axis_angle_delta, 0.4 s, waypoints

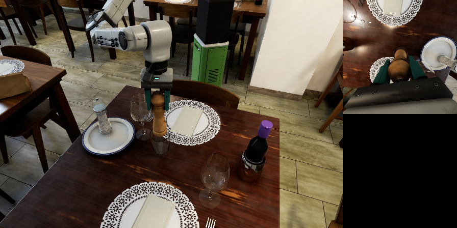R 360 636 233, 5 17 -98, 97 -26 0, 48. Camera 449 1183 694, -18 -72 -67, -97 24 -1

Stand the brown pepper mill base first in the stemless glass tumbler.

position: 0.1 0.0 -4.4; gripper: 3.8
